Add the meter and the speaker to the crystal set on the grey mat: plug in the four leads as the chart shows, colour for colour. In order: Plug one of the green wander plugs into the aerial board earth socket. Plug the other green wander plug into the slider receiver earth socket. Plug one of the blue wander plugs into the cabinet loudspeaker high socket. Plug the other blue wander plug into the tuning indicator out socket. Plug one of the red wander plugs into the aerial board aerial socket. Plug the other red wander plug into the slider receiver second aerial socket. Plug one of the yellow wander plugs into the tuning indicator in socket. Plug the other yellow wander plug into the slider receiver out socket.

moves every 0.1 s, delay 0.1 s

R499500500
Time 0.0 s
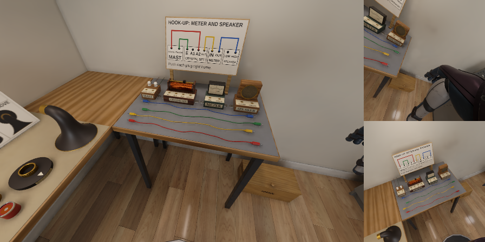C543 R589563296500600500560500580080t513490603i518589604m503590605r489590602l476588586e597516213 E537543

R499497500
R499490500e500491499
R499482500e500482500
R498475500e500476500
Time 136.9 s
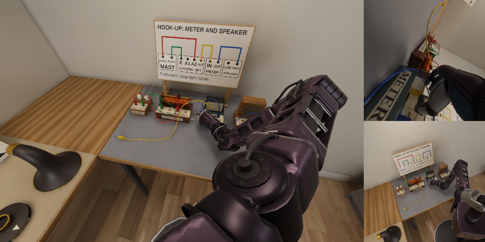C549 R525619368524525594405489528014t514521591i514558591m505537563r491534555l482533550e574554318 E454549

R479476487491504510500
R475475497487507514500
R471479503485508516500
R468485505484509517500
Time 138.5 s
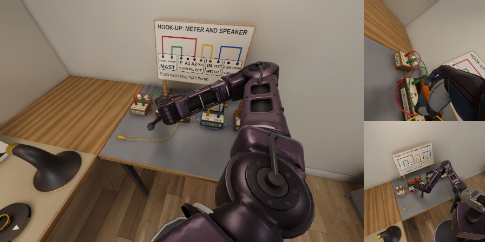C549 R473608362507593537454470584014t514521591i514558591m505537563r491534555l482533550e547554336 E454549

R454500489486515513500e445471512
R453503486486516514500e445481507
R454505483487518514500e449490504
R455508481487519513500e447494500
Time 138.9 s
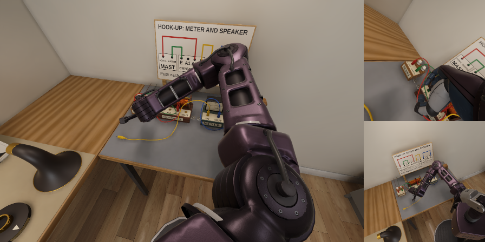C549 R455609356495598518479481596014t514521591i514558591m505537563r491534555l482533550e526545341 E454549

R455513478488519513500e446491496
R457519477489519512500e443491491
R462525478490518511500e450503490
R468529480492516509500e461514491
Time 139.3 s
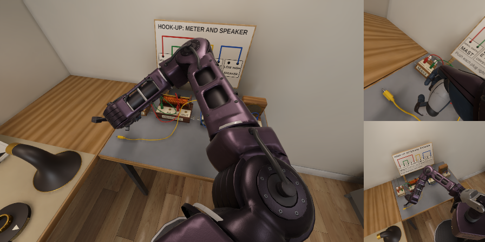C549 R437615348481598505507496600014t514521591i514558591m505537563r491534555l482533550e504541339 E454549

R478527485494512507500
R487520490497507504500
R494510494499503502500
hold
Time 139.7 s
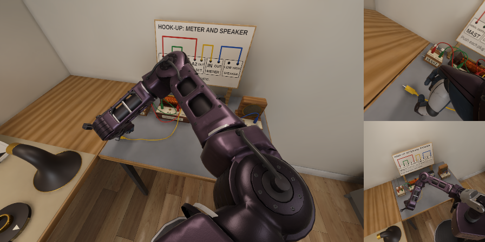C549 R429626342474597501522505597014t514521591i514558591m505537563r491534555l482533550e491549336 E454549

R500500498
R501500499500500500500
hold
R500499499
hold
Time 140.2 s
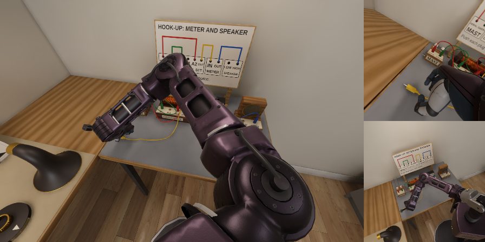C549 R429626342474596501522505597014t514521591i514558591m505537563r491534555l482533550e491549336 E454549

R500498498
hold
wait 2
R496506503500499500500
R491513508500498500500
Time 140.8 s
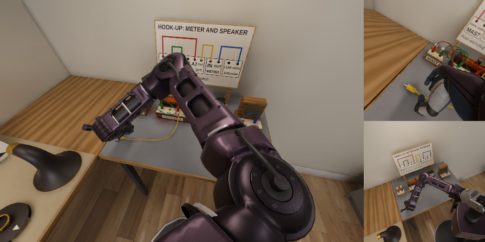C549 R429626342474596501522505597014t514521591i514558591m505537563r491534555l482533550e491549336 E454549

R489518509500498500500
R491519508500498500500
R494519504
R497517501e495509497
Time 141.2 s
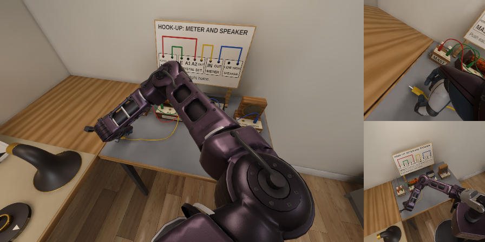C549 R425634346474597500519505598014t514521591i514558591m505537563r491534555l482533550e488555335 E454549

R499514499
R500509499
R501506499
R500503499
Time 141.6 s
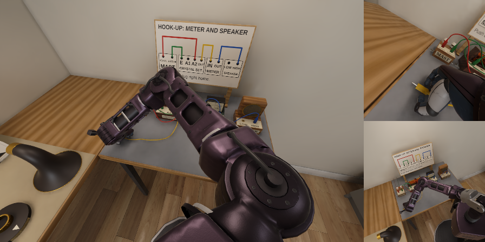C549 R424638346474596500519505598014t514521591i514558591m505537563r491534555l482533550e487557334 E454549

hold
R500501498
hold
Ri499501501
hold
Rt500505500i500496501
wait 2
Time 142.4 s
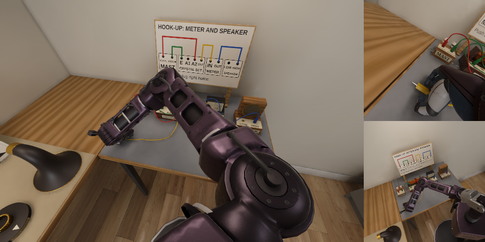C549 R424639347474596500519505598012t514522591i514557591m505537563r491534555l482533550e486558334 E454549

Rt500502500i500496501
Rt500502500i500496501
Rt500497500i500495501
Ri500495500
